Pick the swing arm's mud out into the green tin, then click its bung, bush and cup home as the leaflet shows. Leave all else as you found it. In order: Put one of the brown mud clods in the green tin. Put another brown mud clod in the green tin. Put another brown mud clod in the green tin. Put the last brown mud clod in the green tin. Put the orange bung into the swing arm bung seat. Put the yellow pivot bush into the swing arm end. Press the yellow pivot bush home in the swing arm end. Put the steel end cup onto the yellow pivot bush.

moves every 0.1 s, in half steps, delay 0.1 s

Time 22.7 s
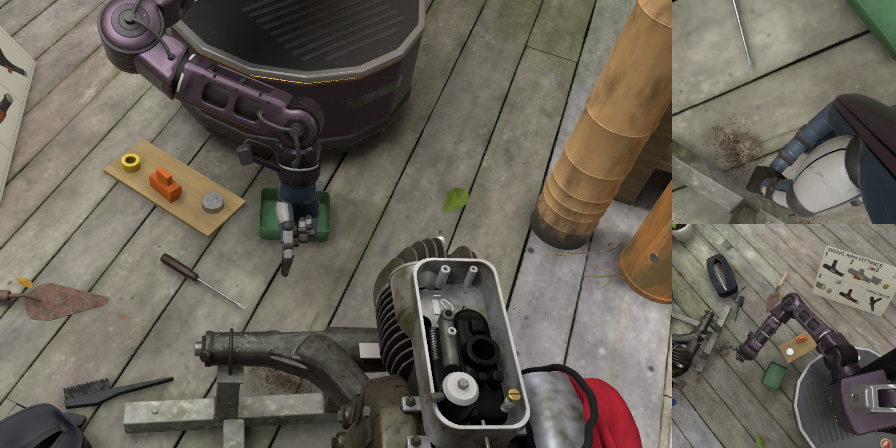C550 R504718425502555416503584555000t513531604i514547605m506538553r491535547l482535543e445657466

R490538598531514500500e494498504
R492538598531512500500e494498504
R491536596531512500500
R492538598531514500500
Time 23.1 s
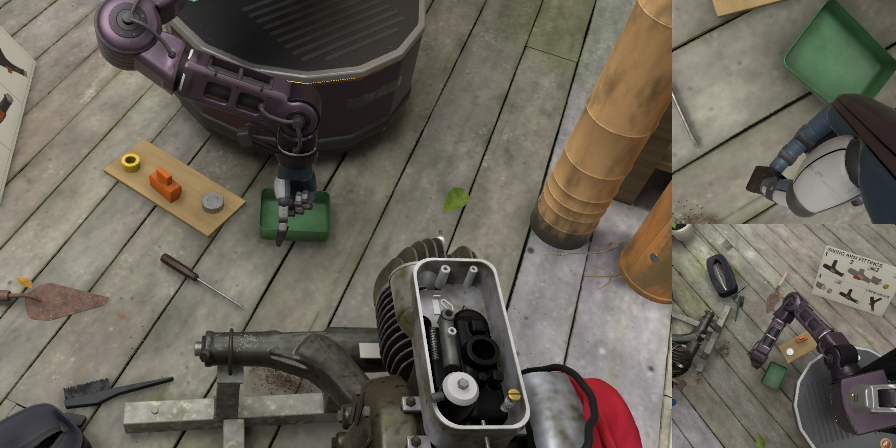C550 R502726446495572430509570571000t513531604i514547605m506538553r491535547l482535543e443658468

R491538596530514499500
R491542591530512499500
R492548581525510499500
R494560557518508500500
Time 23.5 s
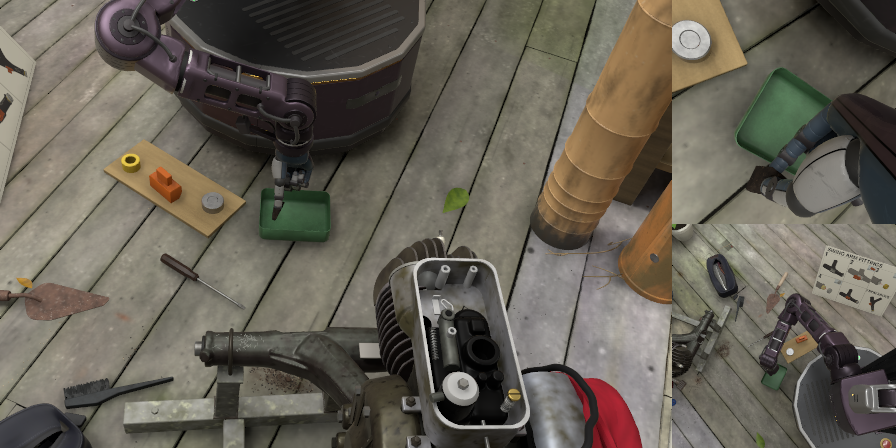C550 R500736465490584447517554582000t513531604i514547605m506538553r491535547l482535543e442662471

R497566532511504501500
R498560513
R500548504
R500528500
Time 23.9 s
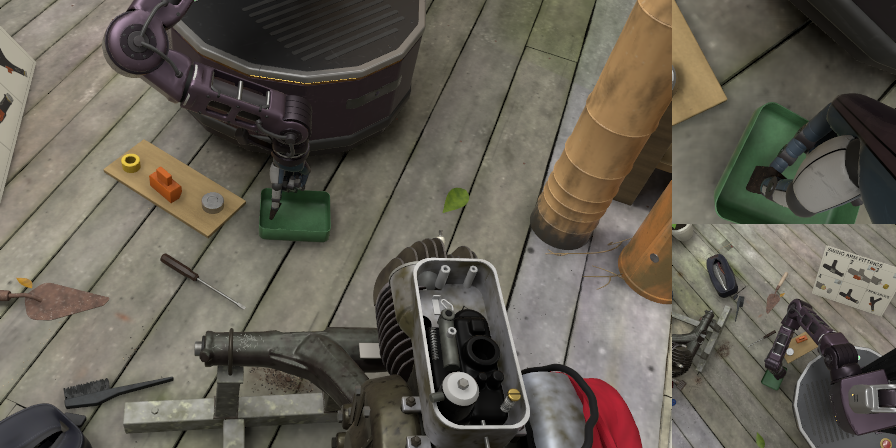C550 R500747470489587451518550585000t513531604i514547605m506538553r491535547l482535543e445669473

hold
hold
hold
Rt503511496i501491497r500501500
Rt503509497i501493498
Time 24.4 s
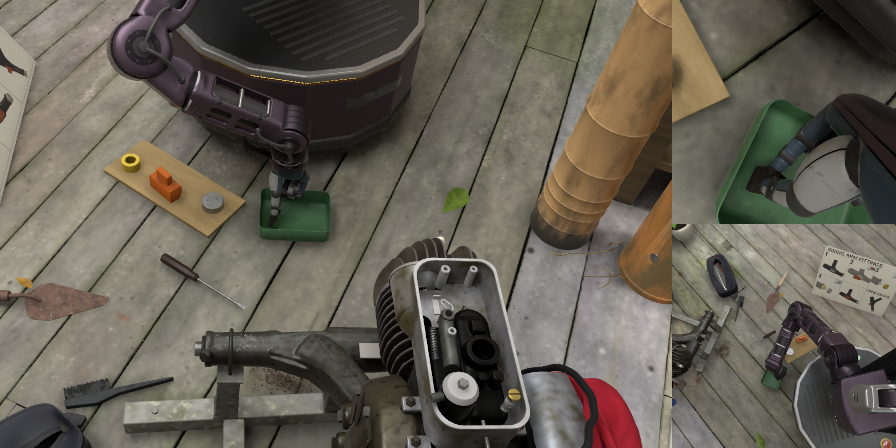C550 R500750469489587451518550585000t513531604i514547605m506538553r491535547l482535543e445669474

Rt500503499i500497499
Rt499498500i500500499r500499500
Rt499496500i500502499
Rt500496500i500503500
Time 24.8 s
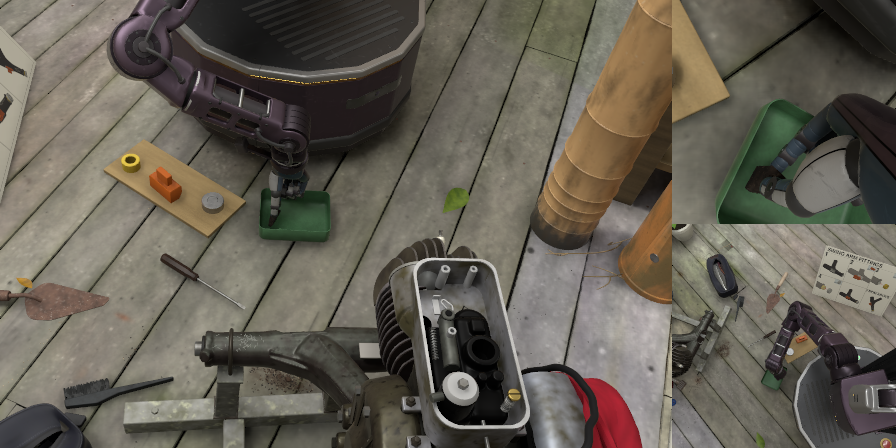C550 R500750469489587451518550585002t513528604i514548605m506538553r492535547l482535543e445669474

hold
R500496500i500503500m500500502r500500502l500499501
R501478503i499502500m500499506r500499503l500498505
R503454499i499502500m500499504r500499506l500499504
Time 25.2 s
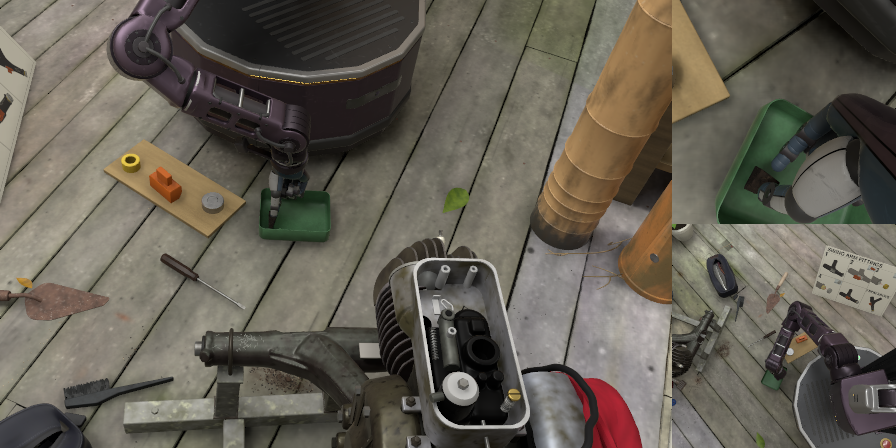C550 R500749470489587451518550585006t513526604i514551605m506538554r492535548l482535543e445668473

R504434482494498499500t499499500m500499505
R507426463487494500500m500501503l501499502
R510436438478492500500r500500502l501499503
R514450418472490502500m500500502r500500502
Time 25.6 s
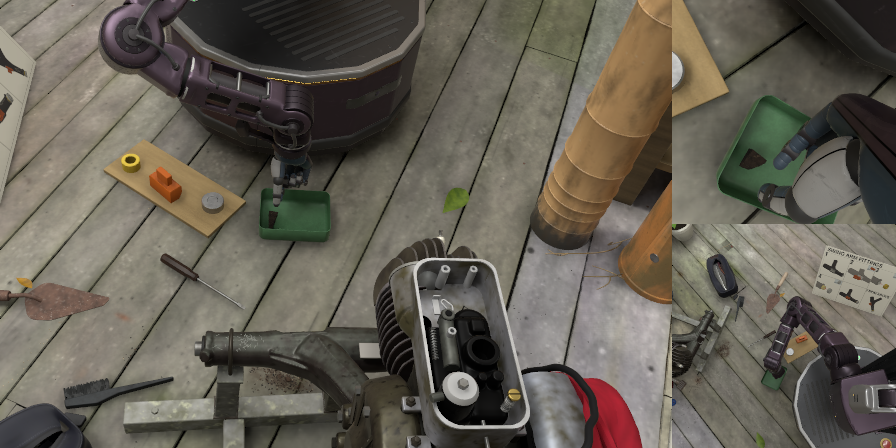C550 R501735464491583445516556582007t512526604i513553605m506537559r492534553l482533548e443661470

R516458410470488501500e513476478
R516460410470486501500r500500501l500500501e513474478
R516460410468486502500m499500501
R516460410468488502500
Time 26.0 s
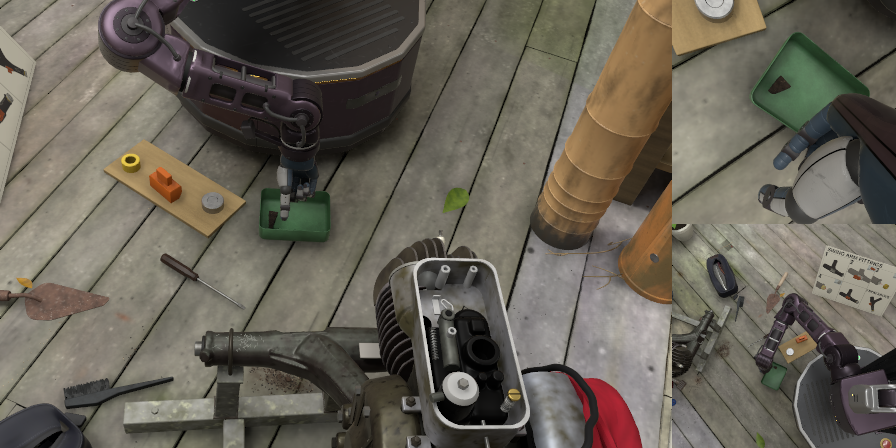C550 R504726445496570428509572569007t512525604i513553605m506537561r492534555l482533550e445657466

R516458408469488500500m500500501
R514458409469488500500
R514460409469488500500
R516460408469488500500
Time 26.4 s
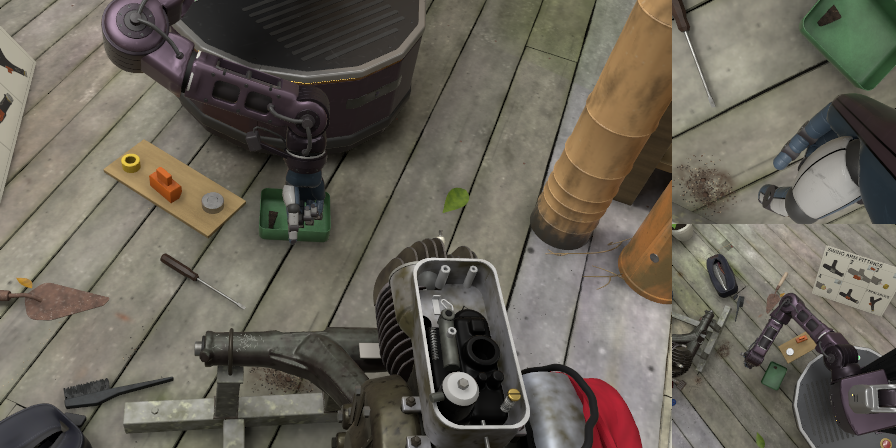C550 R508717424503551414503586552007t512525604i513553605m505537562r492534555l482533550e448655464

R516460408469486500500
R516460410468486502500
R515462411470488501500
R513466415473490500500
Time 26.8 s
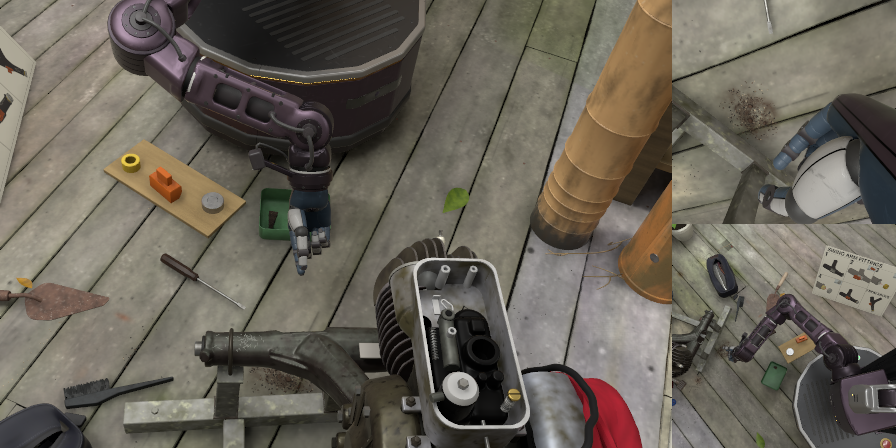C550 R511707402512529405498596529007t512525604i513553605m506537562r492534555l482533550e451655462

R509478431482492500500
R505490449491496500500
R503498475
hold
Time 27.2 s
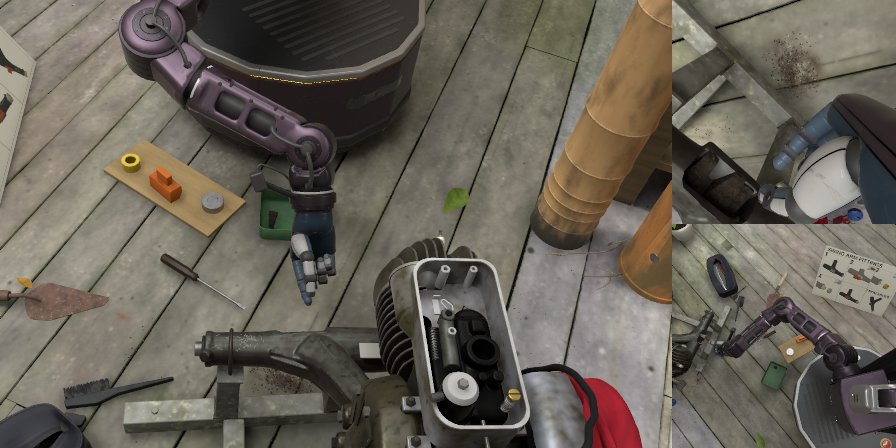C550 R513704390515521403497598521007t512525604i513553605m506537562r492534555l482533550e455655460

R500498500
hold
R498500499
R499504488
R498506477
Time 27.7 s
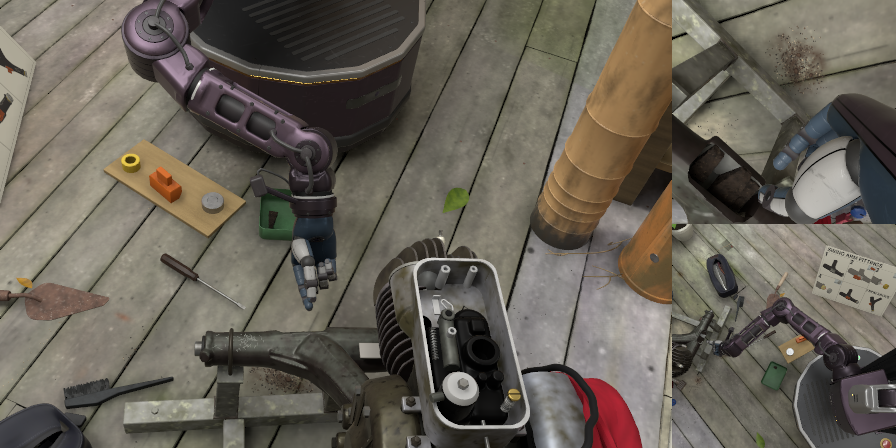C550 R513704390515521403497598521007t512525604i513553605m506537562r492534555l482533550e455655460

R498506472
R496504476
R499502479
R501498485
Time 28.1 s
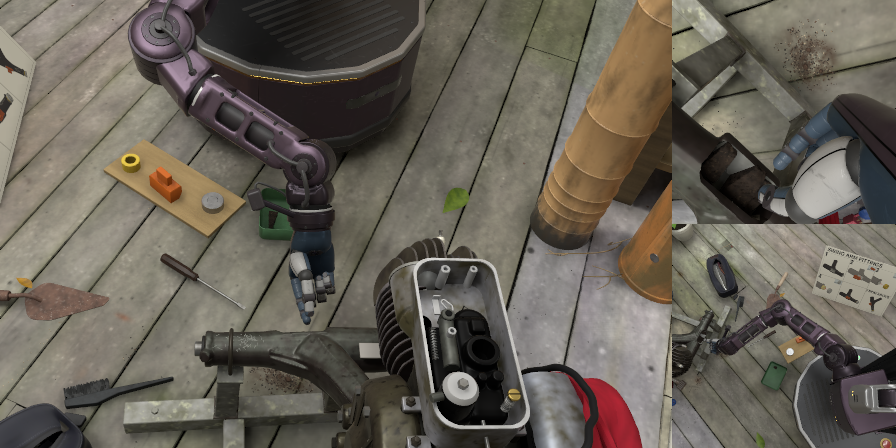C550 R512705385515521403497598521007t512525604i513553605m506537562r492534555l482533550e458656459

R502498487
R500498491
R501494494
R501490498
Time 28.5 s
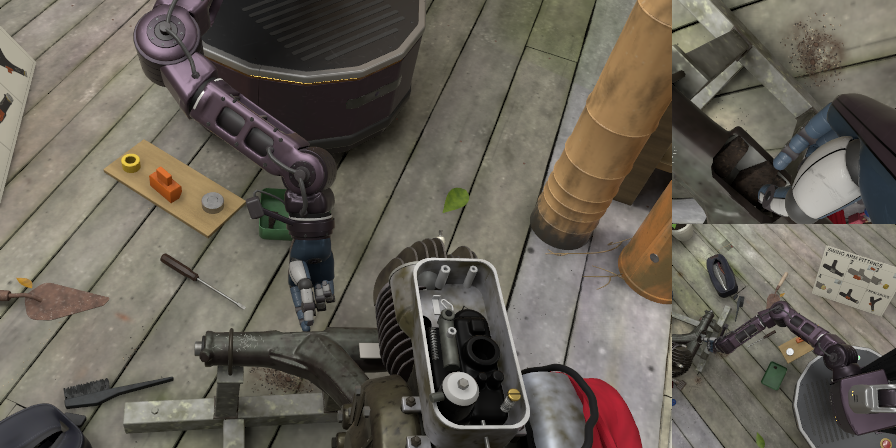C550 R512705382515521403497598521007t512525604i513553605m506537562r492534555l482533550e459656459

R500488500
R499486502
R501486503
R501486503
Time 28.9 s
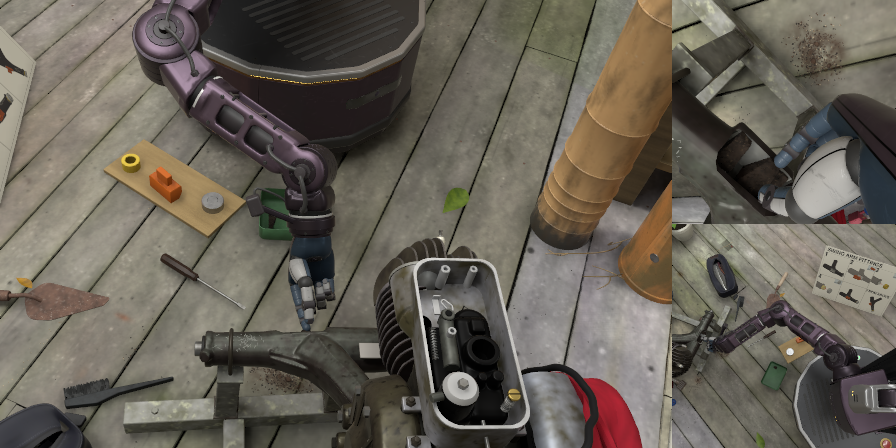C550 R512703382515522404497598521008t512525604i512555605m506537562r492534555l482533550e459655459

R501486503i500497500
R500488504
R500496509i500496500
R498506513
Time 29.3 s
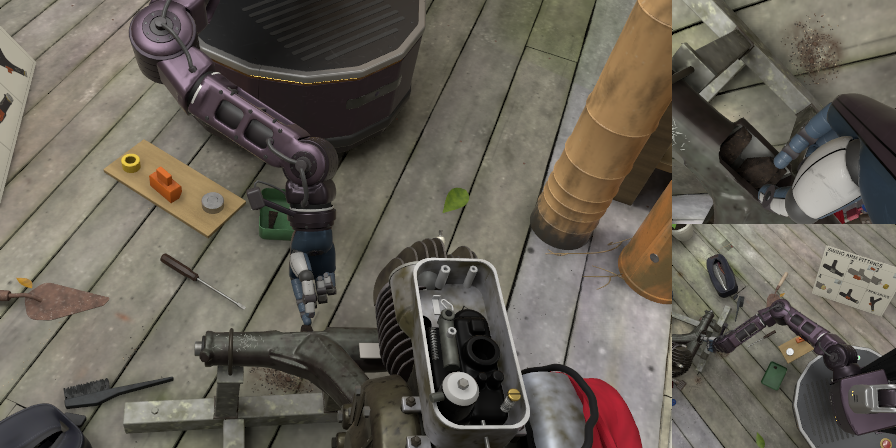C550 R512701384515521403497598521007t512525604i513553606m506537562r492534555l482533550e458654459

R499518515i500499500
R500524513i500501500
R500526500502500501500i500502500
R500522487506500501500
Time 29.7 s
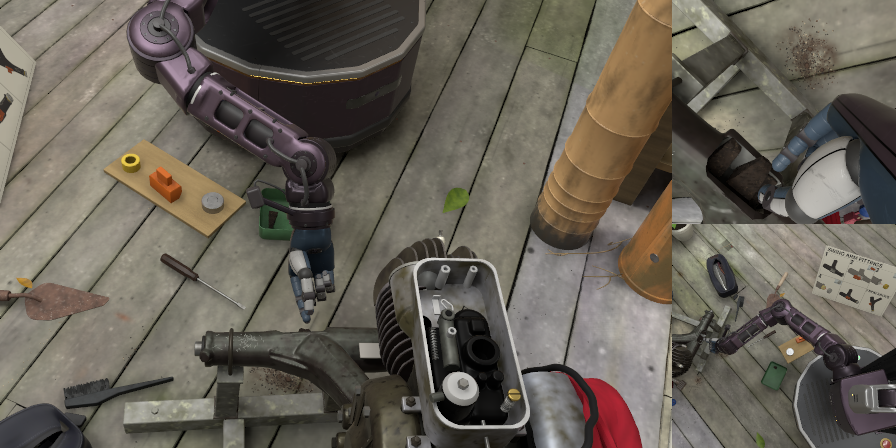C550 R512705386515521403497598521007t512525604i513552606m506537562r492534555l482533550e458656460

R502512487
hold
hold
hold
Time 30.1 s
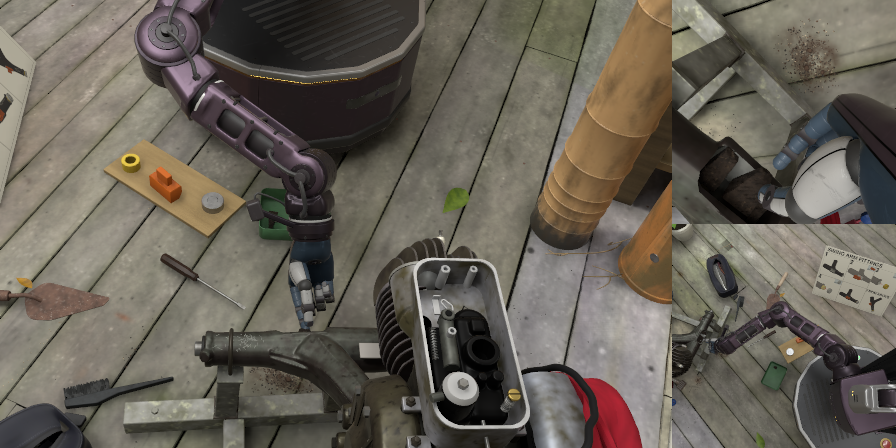C550 R512708384515524404497597524007t512525604i513553606m506537562r492534555l482533550e459657459

R496498494
R496496489
R497490492
R499484497
R501480498
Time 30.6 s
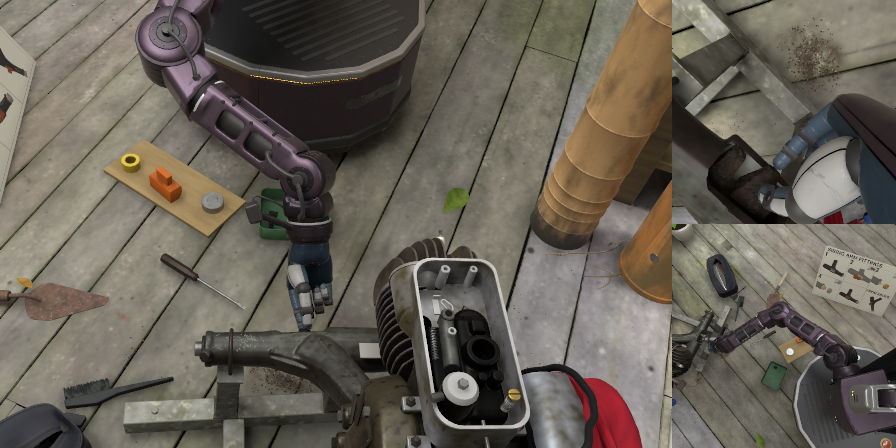C550 R512707382515524404497597524007t512525604i513553606m506537562r492534555l482533550e459656459

R501482498
R501488498
R499492497
R500496496
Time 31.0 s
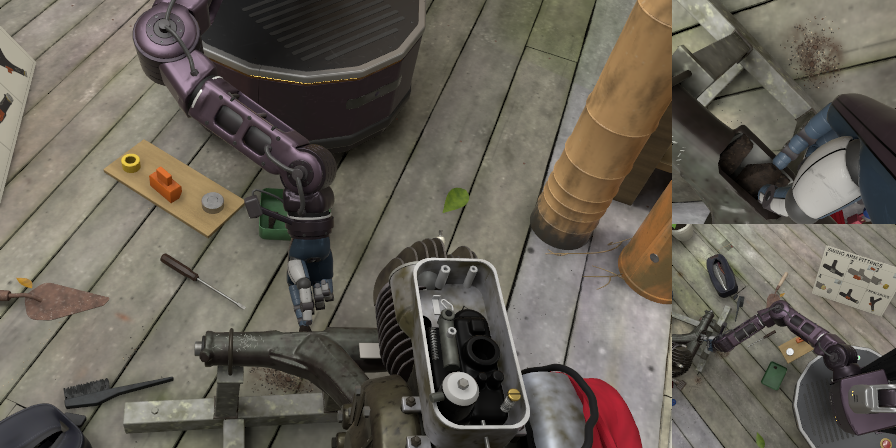C550 R512704382515524404497597524007t512525604i513554606m506537562r492534555l482533550e459655459

R501498494
R502500492
R501500494
hold
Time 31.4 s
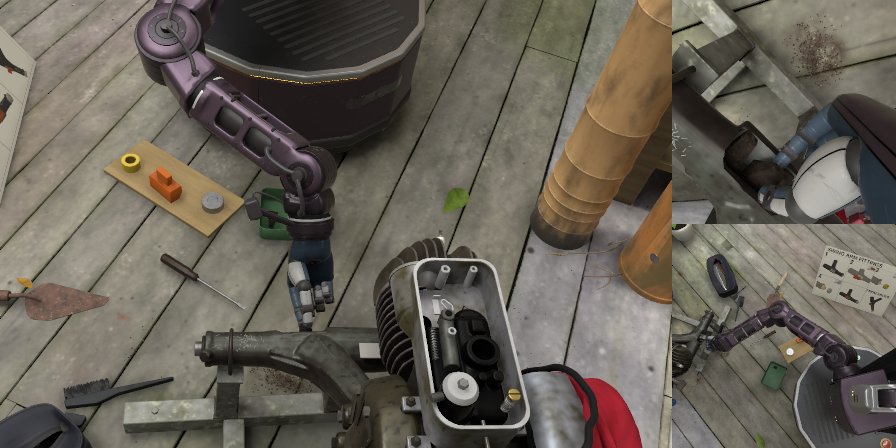C550 R512704380515524404497597524007t512525604i513554606m506537562r492534555l482533550e460655458

hold
hold
R500502500t500504501i500494500
hold
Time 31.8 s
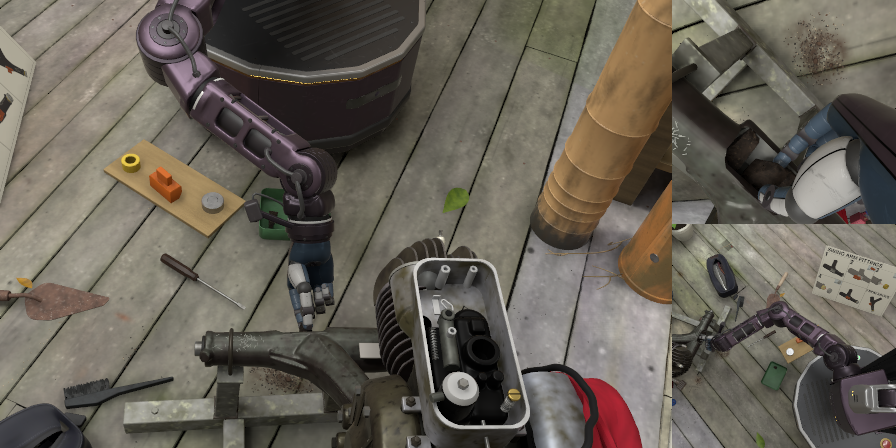C550 R512704380515524404497597524007t512525604i513553606m506537562r492534555l482533550e460655458

R499504502t501504500i501494500
Rt500506500i500496500
Rt501505498i501494498
Rt501509497i502490496m500500499r500500499l500500499
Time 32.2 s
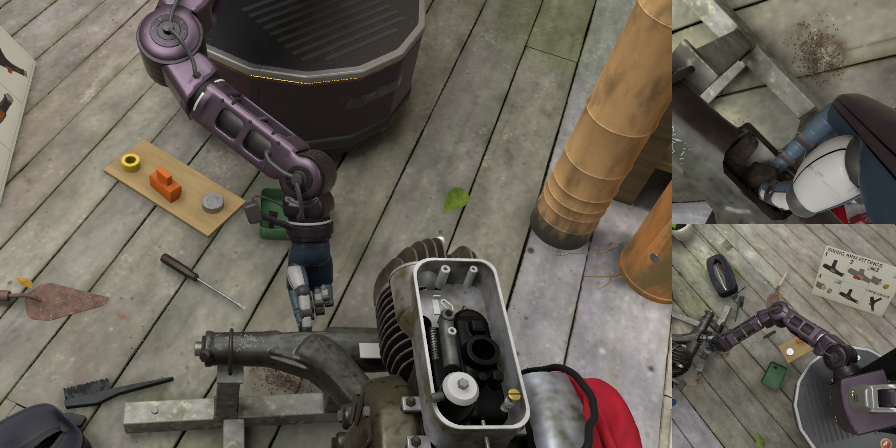C550 R512705380515524404497597524001t512529605i513549606m506537562r492534555l482533550e460656458

Rt501512495i502485494m500500497r500500497l501500498
R501500503i502487495
R499498511t501513496m500500497l501500498
R495496520m500500497r500500498l501500498
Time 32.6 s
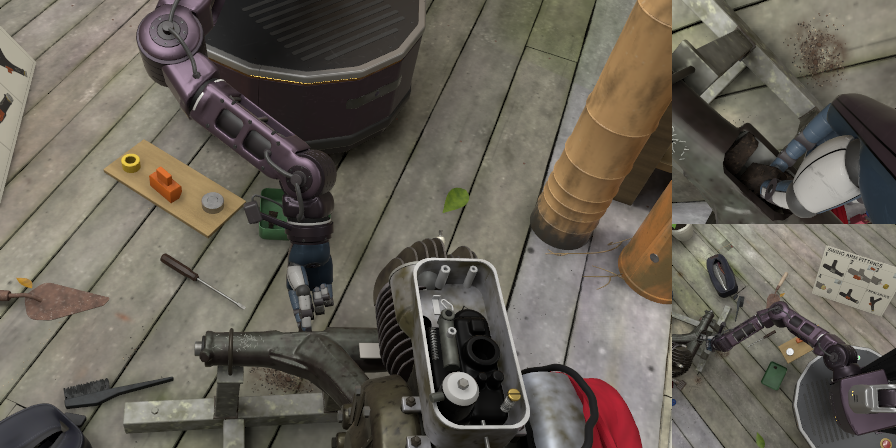C550 R512705381515524404497597524000t512530604i513548606m506537559r492534553l483533548e460656459

R492496530r500500498
R496496536t502512496m500500497r500500498l500500498
R498496537
R498496530m500500498r500500498l500500498
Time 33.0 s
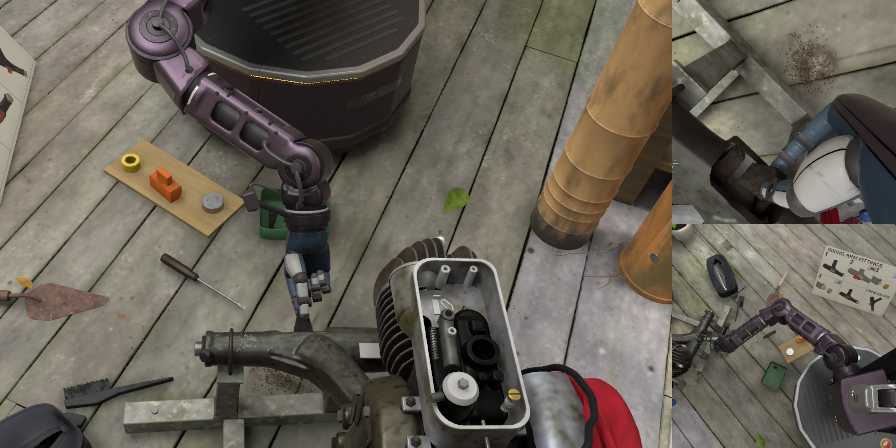C550 R511704387515524404497597524000t512530604i513548606m506537556r492533551l483533546e455655460

R498498517m500500498r500500498
R499498506
hold
hold
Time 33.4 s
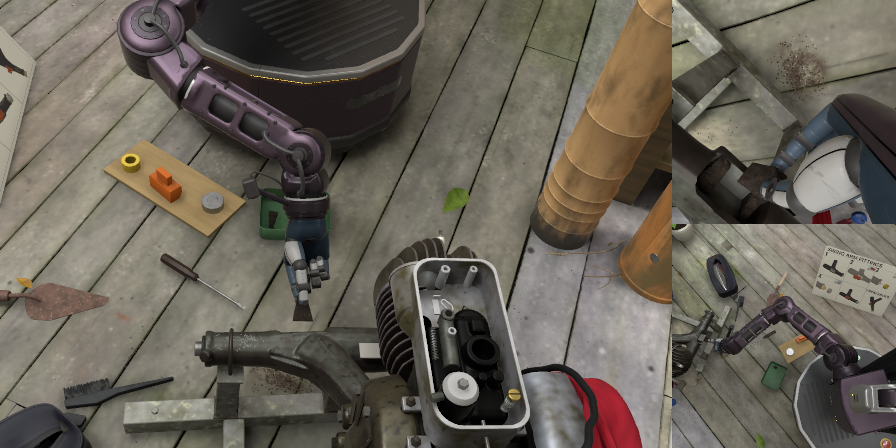C550 R510704390515524404497597524000t512530604i513548606m506537554r492533549l483533544e454654461

R501506521507496504500
R499514542512490508500
R499522566519486512500
R499526580522482513500
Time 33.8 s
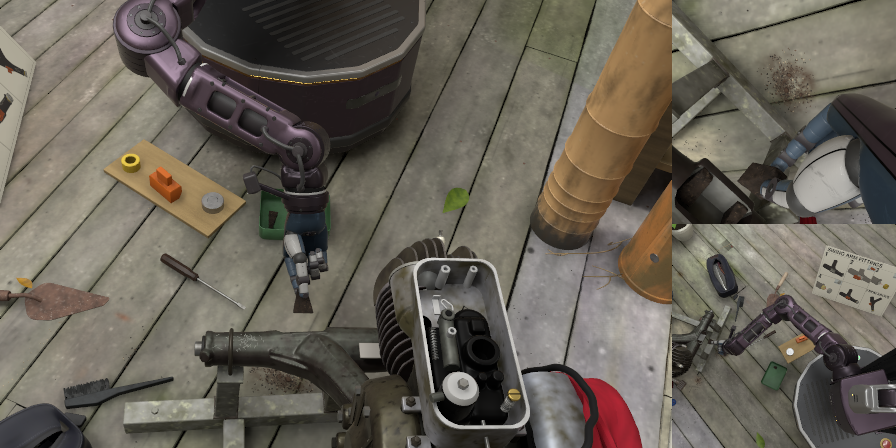C550 R510708400520535408489594533000t512530604i513548606m506537554r492533549l483533544e451653461

R499528589527480513500
R498530590529480514500
R499532593528480516500
R501532594528480516500
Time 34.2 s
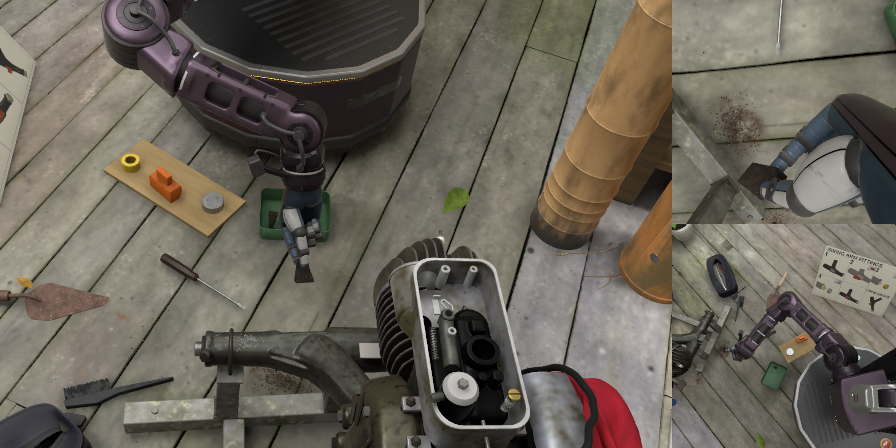C550 R510715420528554421473584547000t512530604i513548606m506537554r492533549l483533544e447652463

R500534591528480516500
R500534591529480514500
R500532591529480514500
R500532589529480514500e512500493
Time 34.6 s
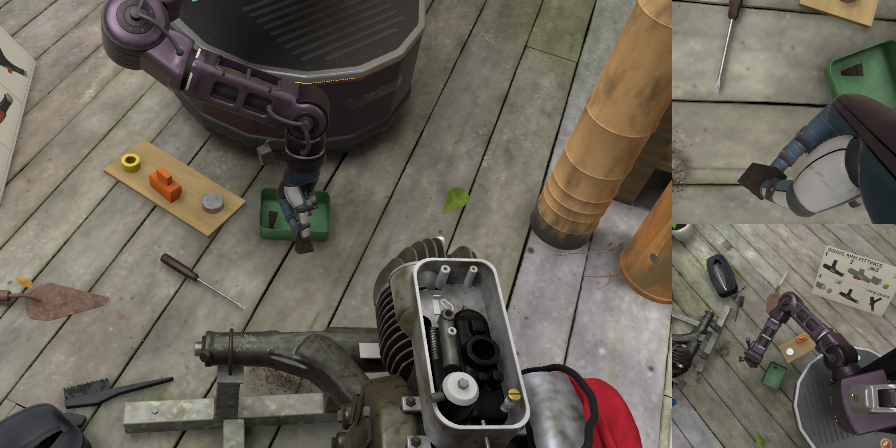C550 R510722437532569435459572557000t512530604i513548606m506537554r492533549l483533544e447654464

R502532590528480516500e523492485
R502532590528480516500e529492483
R500532591528480516500e533496483
R500534587527480513500e540498482
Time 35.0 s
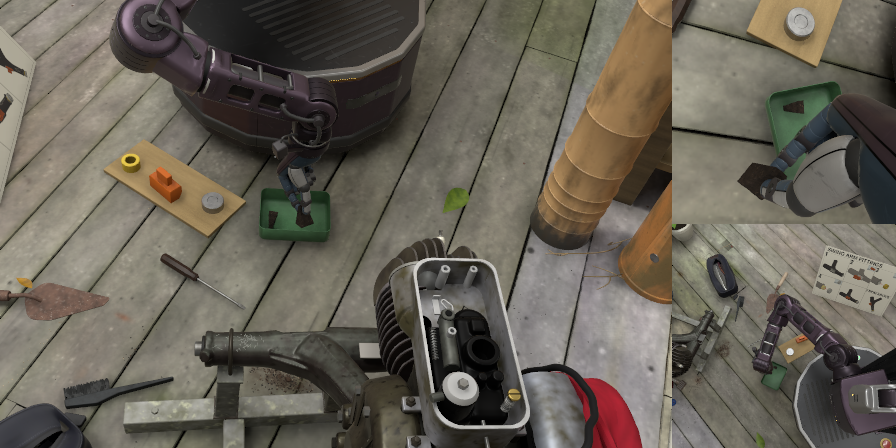C550 R510729457531584455443554562000t512530604i513548606m506537554r492533549l483533544e453653460

R500540585527480513500e546504483
R500546576523484511500e551512487
R502556550515490510500e542524496
R500562527508494506500e531532504
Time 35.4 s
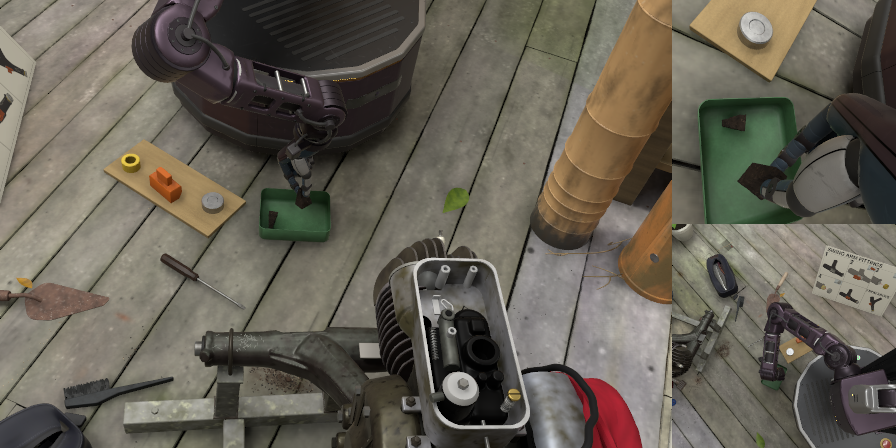C550 R510741473528592473432538562000t512530604i513548606m506537554r492533549l483533544e462655458

R499558511e522530506
R499546502
R500526500
hold
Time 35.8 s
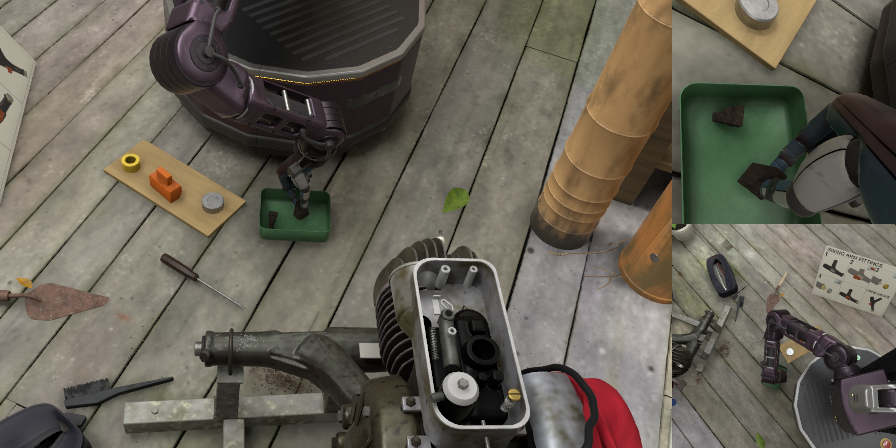C550 R510749474527593475431537562000t512530604i513548606m506537554r492533549l483533544e466661459

R500500500
hold
Rt502509497i502491497m500500499r500501499l500501500
Rt501503499i501497499
Rt500499500i500501500m500500501r500499500l500499500
Rt500497500i499503500m500500501r500499501l500499500
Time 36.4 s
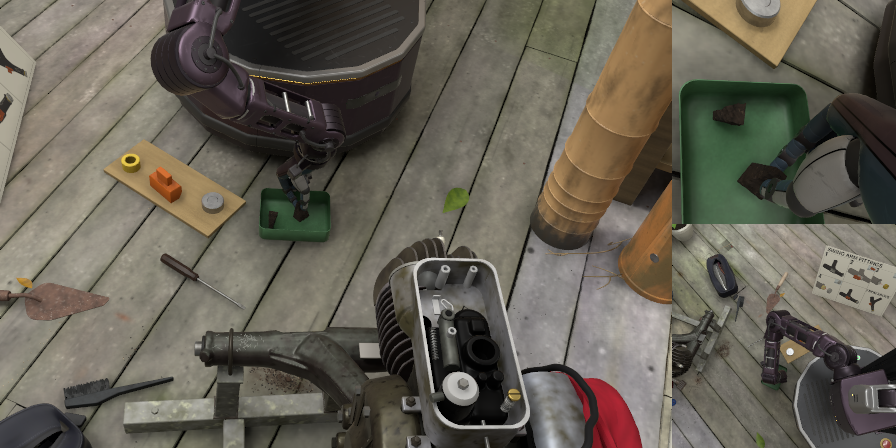C550 R510750474528593474431538562002t512529605i514549606m506537553r492534548l482533544e466661459

Rt500495500i499504500
hold
Rt500498500i499503500m500499502r500500502l500500502
Rm500499504r500500503
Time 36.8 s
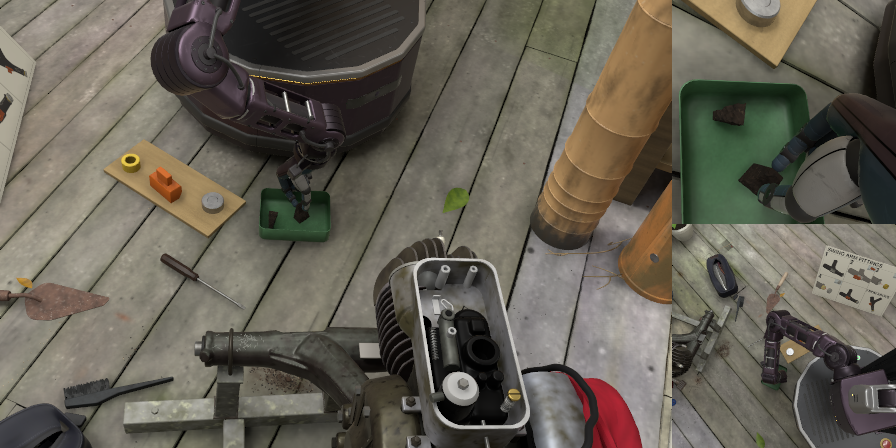C550 R510750474528593474431538562008t512524605i513552606m506537555r492533549l482532545e466661459

R500496500l501500502
R499476502r499501504l500501503
R499454497m500500502
R500434482495504497500r500501503l500500502
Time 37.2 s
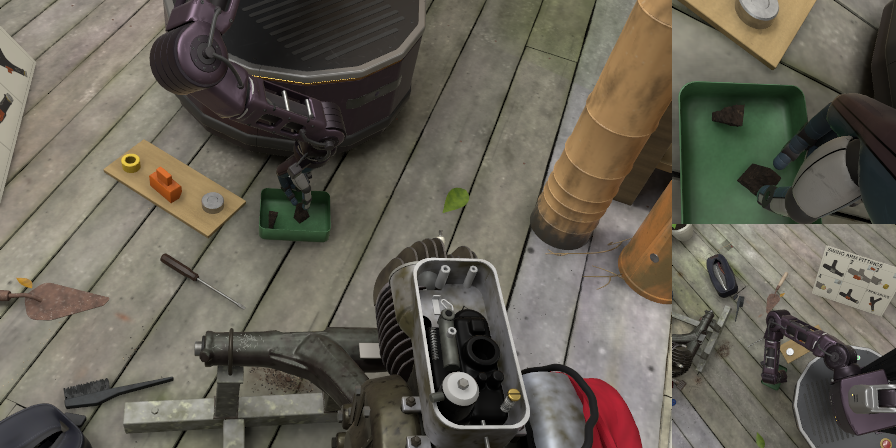C550 R510745474528593474431538562008t512524605i513554606m506536558r491533554l482533548e464658458

R499424462488510492500m500500502l500500501
R501436440479514488500m499500502r500500501l500500501
R502454423473518487500l500500501
R503464417471520486500m500500502
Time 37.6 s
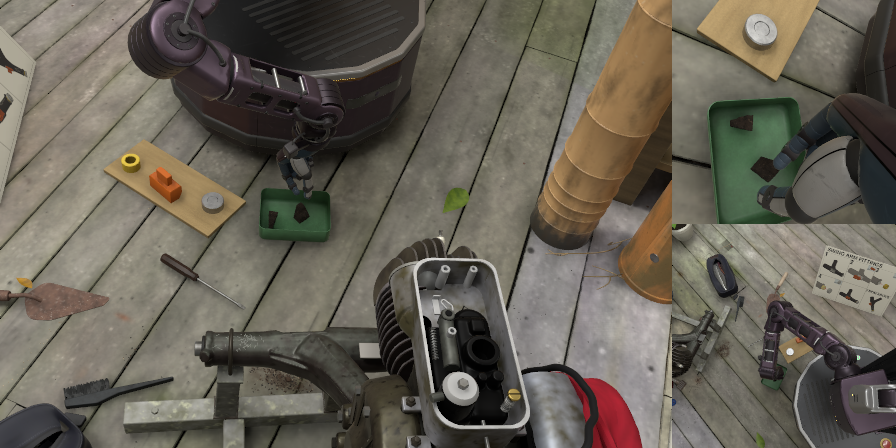C550 R510733464531587462439549562008t512524605i513554606m505536560r492534555l482533549e456650458

R503464417471520486500
R503464417472520484500
R503466417472520484500
R502466414471520486500
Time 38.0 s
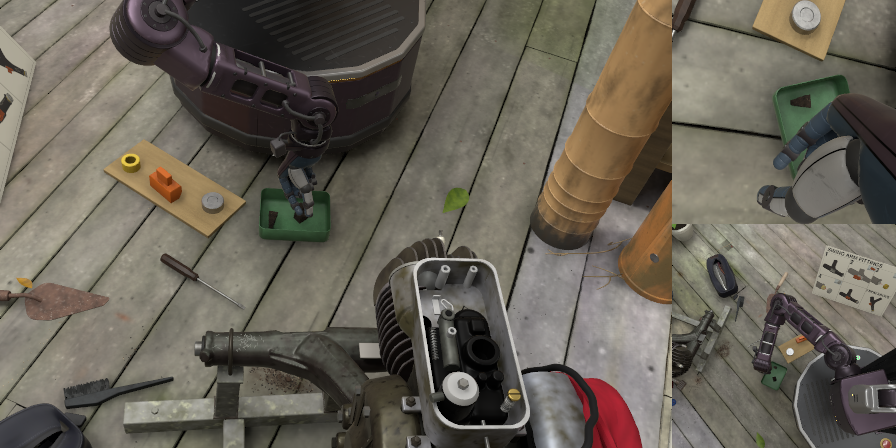C550 R511725446533574441454567559008t512524605i513554606m506536562r492534555l482533550e451646459

R504464415471520486500
R504464415471520486500
R503466417471520486500
R503466417472520484500
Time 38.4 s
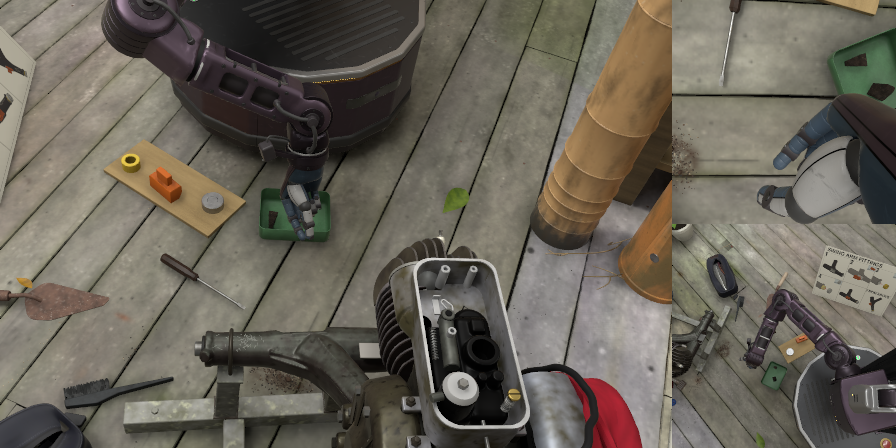C550 R512716425529555421472583548008t512524605i513554606m506536562r492534555l482533550e450644459

R504464415470520483500
R506464416471518486500
R506466416471518486500
R505468418473518487500
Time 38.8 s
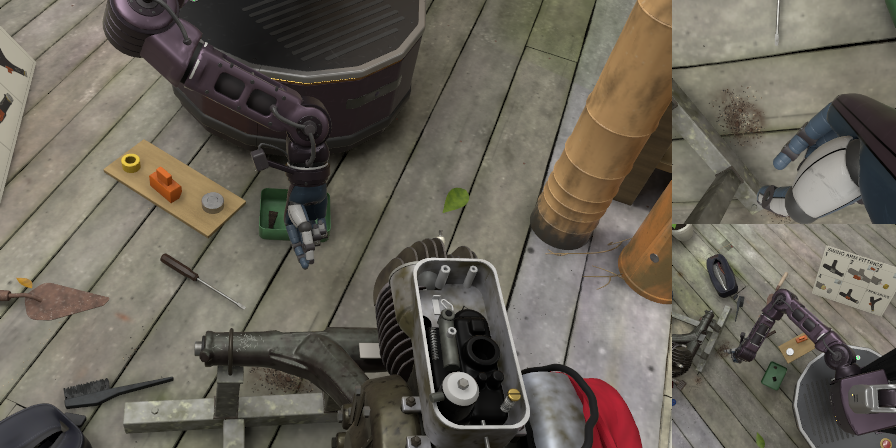C550 R512709408523537410486593534008t512524605i513554606m506536562r492534555l482533550e452644458

R505472422475516488500e522500491
R504480433482512491500
R503490453491506496500
R502496474
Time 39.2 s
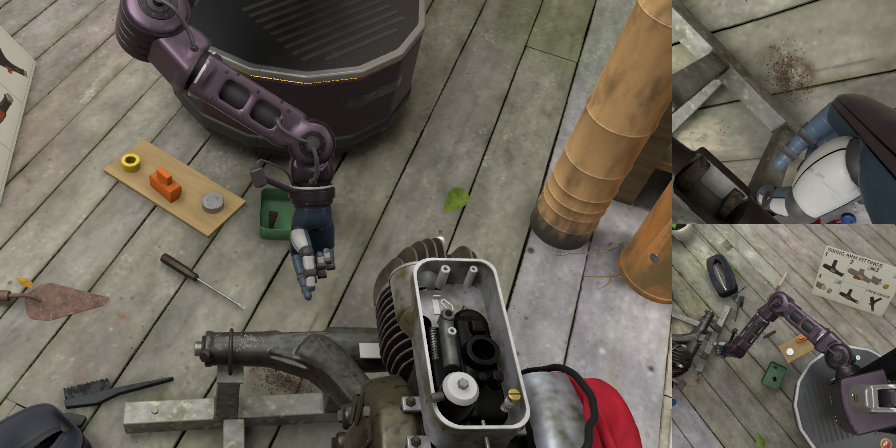C550 R513704392515521404497598521008t512524605i513554606m506536562r492534555l482533550e456644456

R502498492
hold
hold
R499504497500506500500
R497510492500514500500
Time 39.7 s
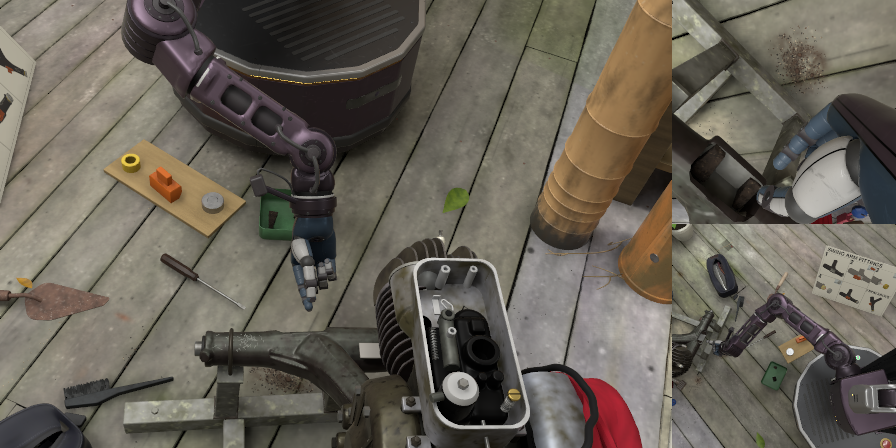C550 R513704390514521403497598521008t512524605i513554606m506536562r492534555l482533550e457645456

R495514487500522500500
R495518484500526500500
R495518482500528500500
R495518482500526500500
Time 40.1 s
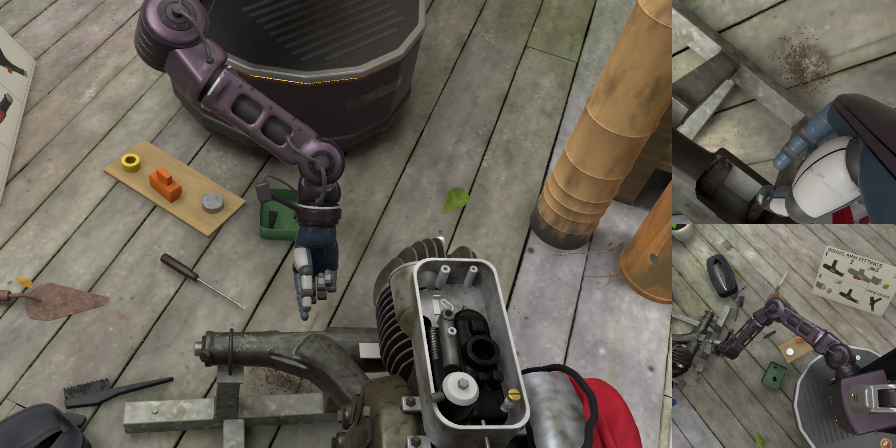C550 R511707387499521402500598521008t512524605i513554606m506536562r492534555l482533550e464648455

R495514487500522500500
R496510489500516500500
R499504479
R499502466
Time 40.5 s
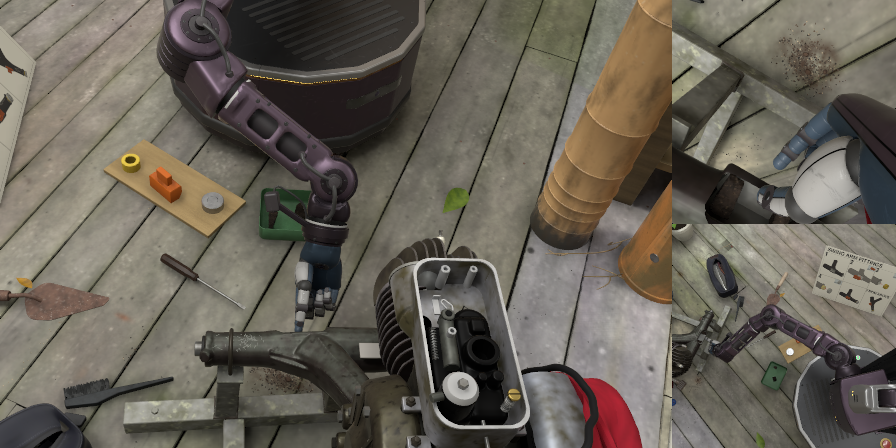C550 R510710384485521403503598521008t512524605i513554606m506536562r492534555l482533550e470650454

R500500464
R496498471
R493498483
R487498491
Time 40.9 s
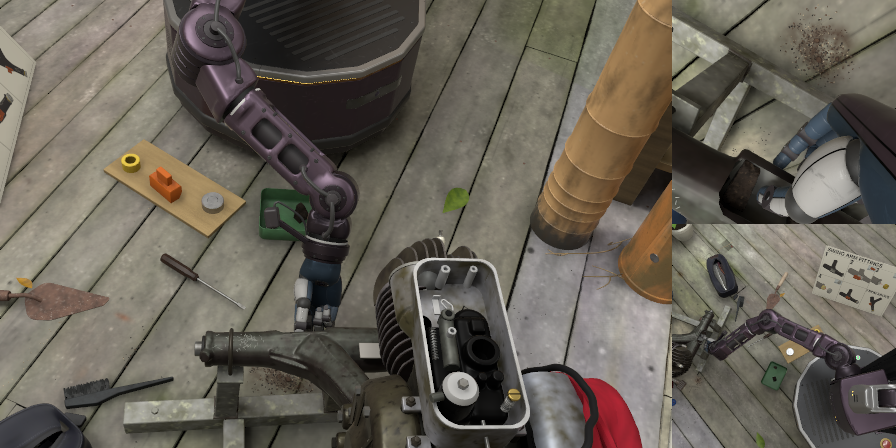C550 R509711377485521403503598521008t512524605i513554606m506536562r492534555l482533550e473651454

R488498496
R491498500
hold
R496498503t503500500
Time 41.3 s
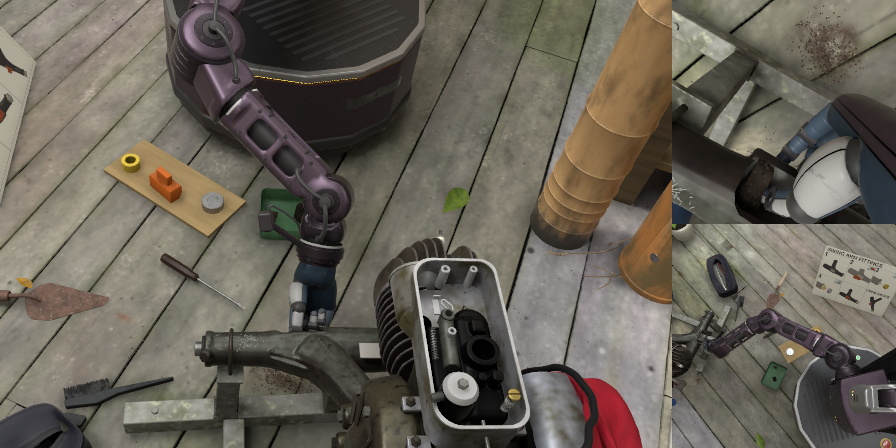C550 R508711376485521403503598521007t510525604i513554606m506536562r492534555l482533550e472651454

R496498507t504500500
R495498511t505500500
R494498513
R496498513t505500501
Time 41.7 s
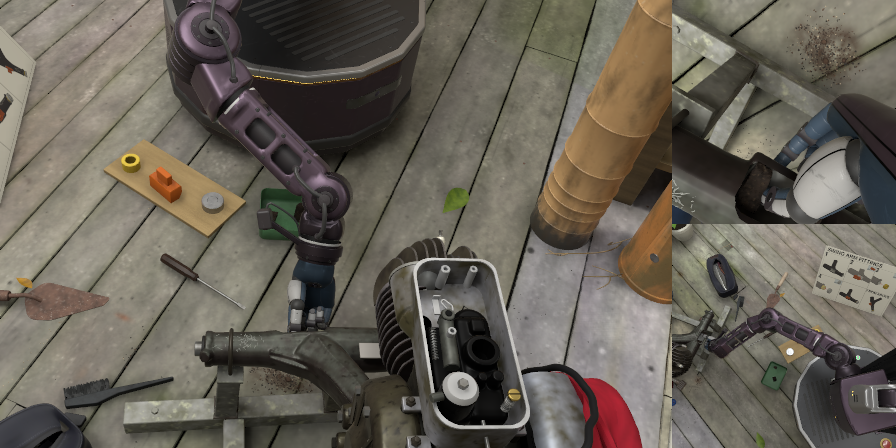C550 R508710378485521403503598521007t510525604i513554606m506536562r492534555l482533550e471650454

R496498512t506500501
R496498509
R499500506t507501500
R504500502
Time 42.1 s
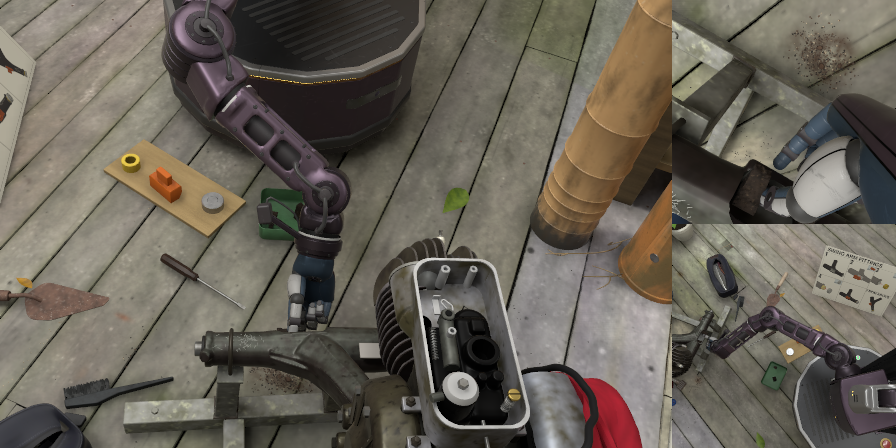C550 R508710380485521403503598521008t510524605i513554606m506536562r492534555l482533550e470650454

R511498501t507501500
R517498502
R512498504500486500500
R504498502498472499500t499501500
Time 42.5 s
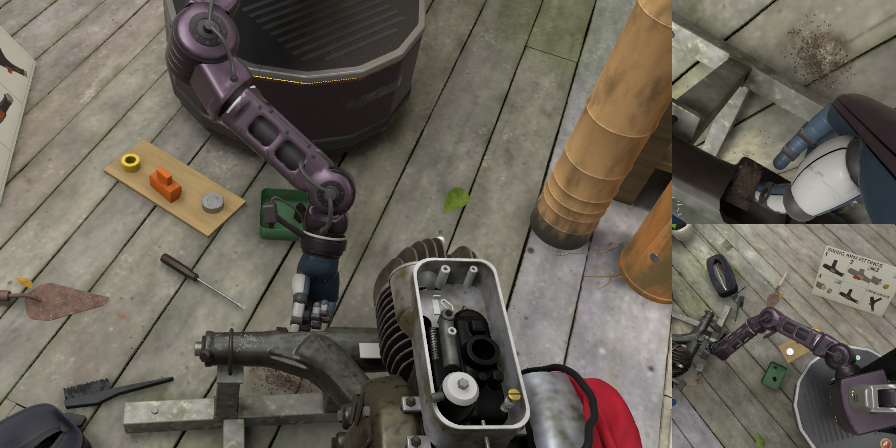C550 R510711380488521403502598521007t517525605i513554606m506536562r492534555l482533550e470651454

R499498502498466499500t496500500
R502498501500464500500
R503496499500464500500
R503498495500468500500t498500500
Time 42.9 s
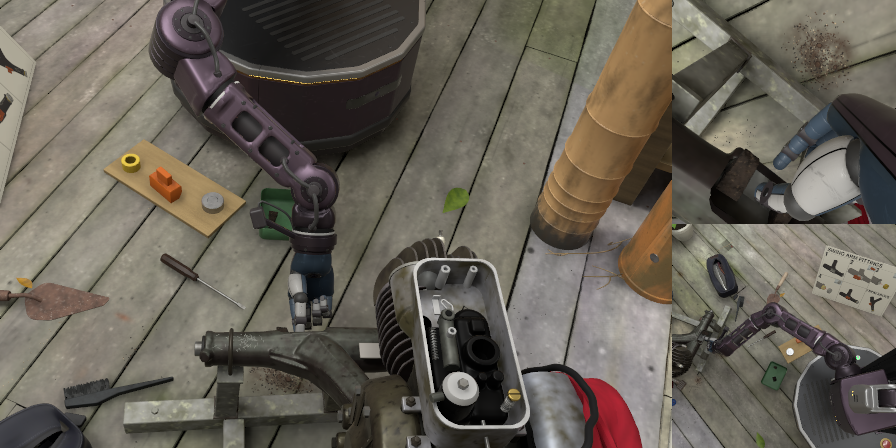C550 R511710380510521403498598521007t514525605i513554606m506536562r492534555l482533550e463649455

R504498487500480500500
R508498479
R512498484
R514500494
